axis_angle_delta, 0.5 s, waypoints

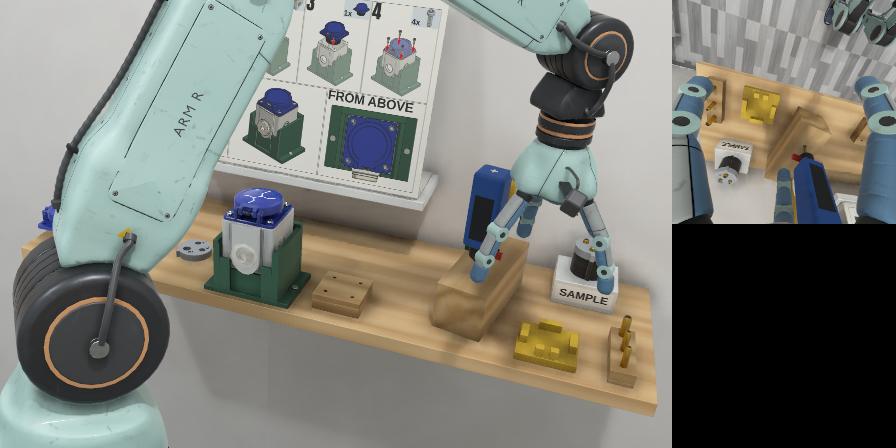R 322 -356 168, -1 1 -100, 26 97 1, 142, tips 0 -82 147, 71 41 147, -71 41 147. Base. Camera -482 -350 591, 85 26 -46, 32 -95 6

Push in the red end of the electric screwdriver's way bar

position: 0.6 1.0 -2.2; rotation: -0.04 -0.04 -1.00 5.0; index: 0.0 0.0 0.0; middle: 0.0 0.0 0.0
base: 0.0 0.0 0.0
